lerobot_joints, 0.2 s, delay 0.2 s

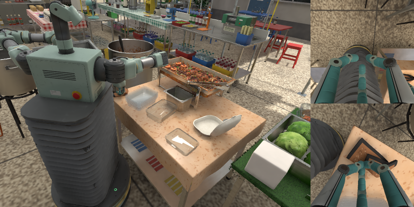R joints 86 37 -110 130 -145 82 -56, 396 -114 732, 20 13 -97, 68 -73 5, 0, tips 0 -2 146, 5 6 145, -8 3 146. L joints 103 60 -100 126 -118 105 17, 390 280 870, 0 0 -100, 97 -26 0, 22, tips 0 19 147, 16 -10 146, -16 -10 147. Torso joints 252. Camera -740 -488 1449, 82 7 -56, 12 -99 5
{"right_j1.pos": 85.7, "right_j2.pos": 36.5, "right_j3.pos": -110.5, "right_j4.pos": 130.4, "right_j5.pos": -145.1, "right_j6.pos": 82.5, "right_j7.pos": -56.2, "right_grip.pos": 0, "right_thumb_x.pos": 0.0, "right_thumb_y.pos": -2.4, "right_thumb_z.pos": 145.9, "right_index_x.pos": 4.5, "right_index_y.pos": 6.4, "right_index_z.pos": 145.4, "right_middle_x.pos": -8.1, "right_middle_y.pos": 3.0, "right_middle_z.pos": 145.8, "left_j1.pos": 103.2, "left_j2.pos": 60.3, "left_j3.pos": -100.3, "left_j4.pos": 126.3, "left_j5.pos": -117.6, "left_j6.pos": 105.4, "left_j7.pos": 17.1, "left_grip.pos": 15, "left_thumb_x.pos": 0.0, "left_thumb_y.pos": 18.9, "left_thumb_z.pos": 146.7, "left_index_x.pos": 16.3, "left_index_y.pos": -9.6, "left_index_z.pos": 146.4, "left_middle_x.pos": -16.5, "left_middle_y.pos": -9.7, "left_middle_z.pos": 146.8, "t1.pos": 252.3}

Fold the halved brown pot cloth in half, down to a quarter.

{"right_j1.pos": 93.4, "right_j2.pos": 30.7, "right_j3.pos": -114.3, "right_j4.pos": 120.2, "right_j5.pos": -133.7, "right_j6.pos": 92.1, "right_j7.pos": -65.2, "right_grip.pos": 17, "right_thumb_x.pos": 0.0, "right_thumb_y.pos": 18.3, "right_thumb_z.pos": 132.0, "right_index_x.pos": -18.1, "right_index_y.pos": -10.4, "right_index_z.pos": 126.9, "right_middle_x.pos": 17.7, "right_middle_y.pos": -9.8, "right_middle_z.pos": 127.1, "left_j1.pos": 103.2, "left_j2.pos": 60.3, "left_j3.pos": -100.3, "left_j4.pos": 126.4, "left_j5.pos": -117.6, "left_j6.pos": 105.4, "left_j7.pos": 17.1, "left_grip.pos": 15, "left_thumb_x.pos": 0.0, "left_thumb_y.pos": 19.5, "left_thumb_z.pos": 146.6, "left_index_x.pos": 16.1, "left_index_y.pos": -9.6, "left_index_z.pos": 146.4, "left_middle_x.pos": -16.3, "left_middle_y.pos": -9.7, "left_middle_z.pos": 146.9, "t1.pos": 252.3}
